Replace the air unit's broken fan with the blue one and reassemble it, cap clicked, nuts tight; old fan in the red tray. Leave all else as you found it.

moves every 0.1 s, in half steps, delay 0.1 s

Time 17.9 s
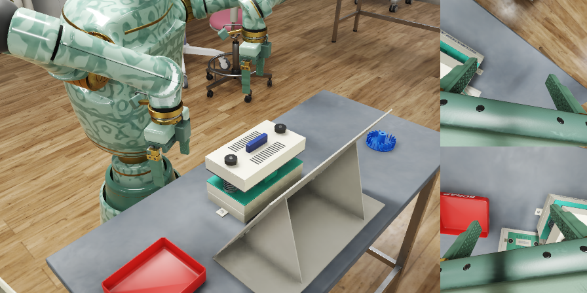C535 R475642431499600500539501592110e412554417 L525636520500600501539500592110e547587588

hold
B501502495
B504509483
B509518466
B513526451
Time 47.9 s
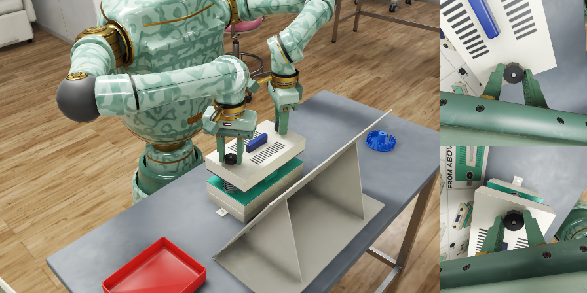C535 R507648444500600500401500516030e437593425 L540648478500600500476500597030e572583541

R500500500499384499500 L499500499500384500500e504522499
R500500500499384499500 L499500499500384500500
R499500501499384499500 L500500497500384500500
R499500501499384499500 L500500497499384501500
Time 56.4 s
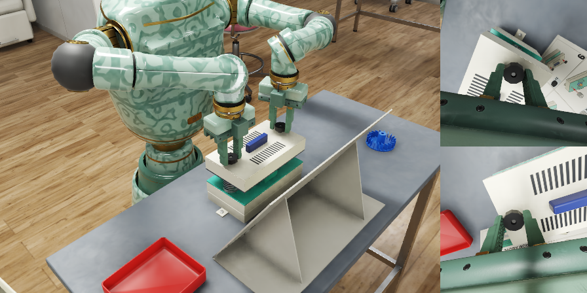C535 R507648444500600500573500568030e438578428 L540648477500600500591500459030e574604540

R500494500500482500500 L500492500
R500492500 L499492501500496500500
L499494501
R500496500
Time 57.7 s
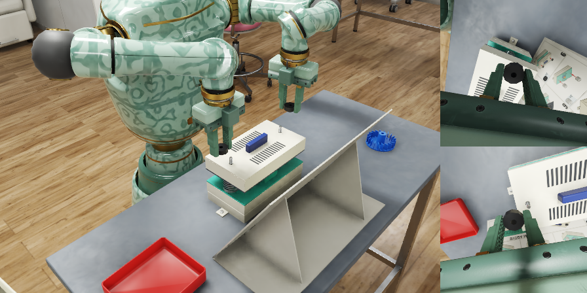C535 R500638438501600500575499566030e431573429 L548636484500600499577500437030e578595546

R430576478500544503500 L581556542501582499500
R428578497500542500500 L585556529500582500500e524520554
R429580515500542500500 L589556512499582499500
R433582525500542500500 L588560500500582497500
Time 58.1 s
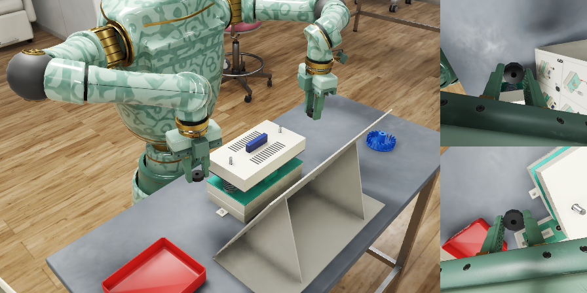C535 R486654434500600500592500540030e417581427 L565648491499600500529500404030e585597560

R444588525500544500500 L581568490500582497500
R457594521500542500500 L571578488499582499500
R474590513500538500500 L553590489499582499500
R487580507500532500500 L537598493499580499500
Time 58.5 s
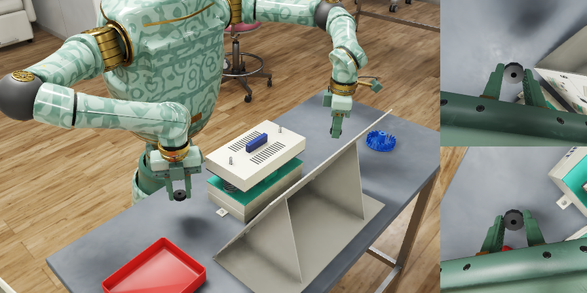C535 R475673439500600500599500510030e409592426 L582663490499600500470500404030e586602562

R496554504500518500500 L520592495499572499500
R499530501 L507580496499558499500
R499512501 L499554499499534499500
R499506501 L497530500499514499500
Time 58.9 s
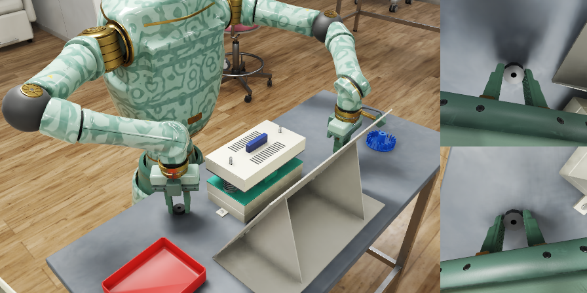C535 R474684440500600500600500499030e410598426 L585681489499600500430500428030e584610559

L500514500
R499504501500500500518 L500506500500500500518
hold
hold
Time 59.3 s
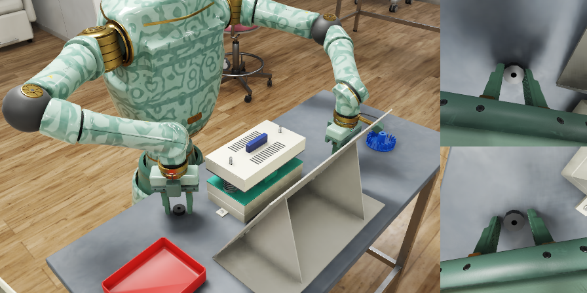C535 R474684440500600499600500499048e410598425 L585684489500600500428500431044e583612559

L499500501
hold
hold
R500498500
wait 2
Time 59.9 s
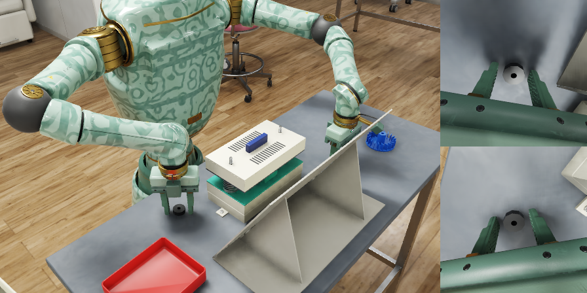C535 R474684440500600499600500499048e410598425 L585684489500600500428500430048e584612559

hold
hold
hold
L499498501
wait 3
L497460500500514500500
L493420498500530500496
L483394491499544499500
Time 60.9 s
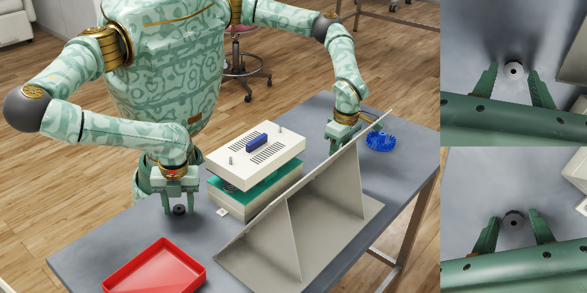C535 R474684440500600499600500499048e410598425 L585679488500600500424500435048e584610559

L468392486500552500500
L452398479500558500497
L436408473500560500494
L422422467500558500500
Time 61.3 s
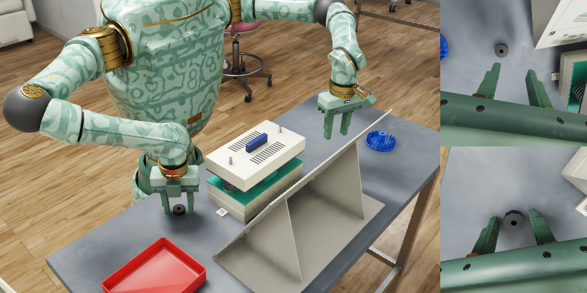C535 R474684440500600499600500499048e410598425 L578658485500600499405500469038e584597558

L412436462500558500500
L404450459500558500500
L399458458500558500500
L397464455500558500500
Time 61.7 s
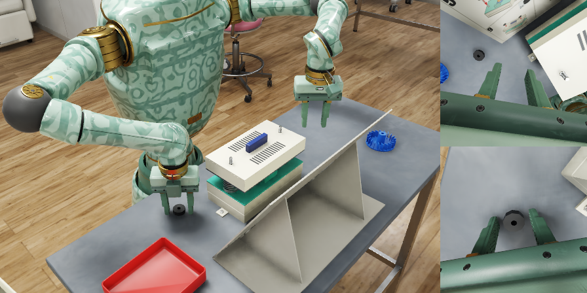C535 R474684440500600499600500499048e410598425 L559645477500600499401500511038e578587549

L397468455500558500500
L395472456500558500500
L397476457500556500500
L405484461500552500500
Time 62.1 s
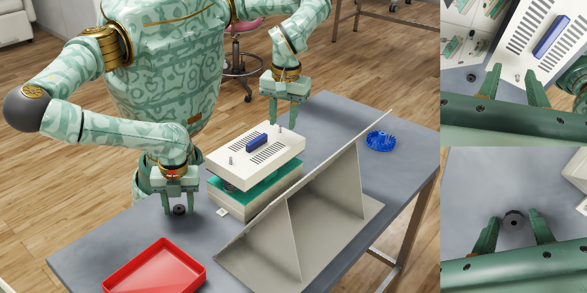C535 R474684440500600499600500499048e410598425 L537639467501600500414500551038e567582535

L420494465499544501500
L454498480499526501500
L483498494
R501498501
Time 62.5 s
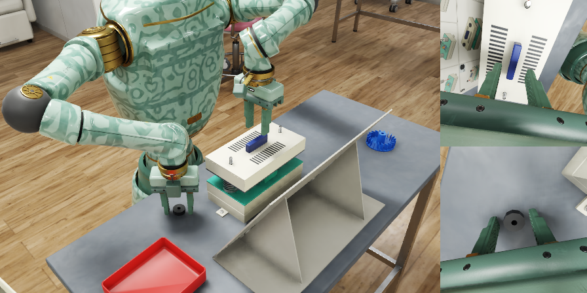C535 R474684440500600499600500499048e410598425 L524637461500600500430500572038e556580526

L501500501500500500500
hold
hold
L500532500
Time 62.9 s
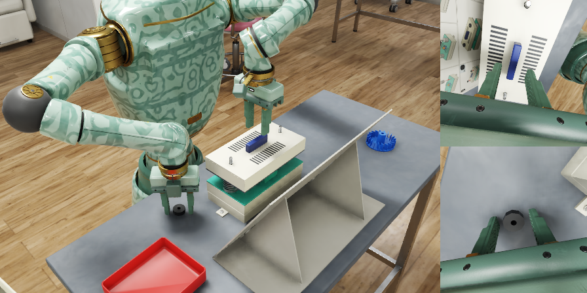C535 R474684440500600499600500499048e410598425 L524638461500600500430500572038e556580526

L501562501
L501562501
L501540501e508530500
L499518501e504520499
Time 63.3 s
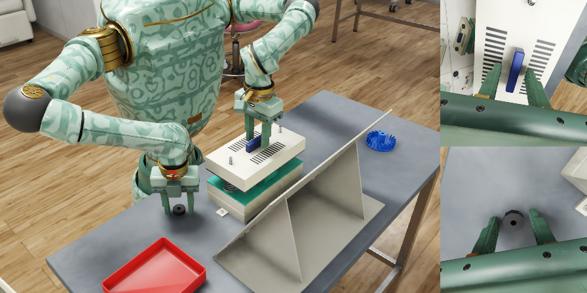C535 R474684440500600499600500499048e410598425 L524648461500600500430500572038e557586525

hold
hold
L500498500500500500462
hold
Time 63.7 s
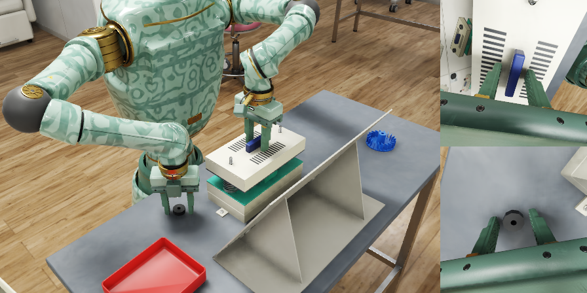C535 R474684440500600499600500499048e410598425 L524649461500600500430500572038e558588525

hold
hold
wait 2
L499468501
R499492501500502500500 L499434501
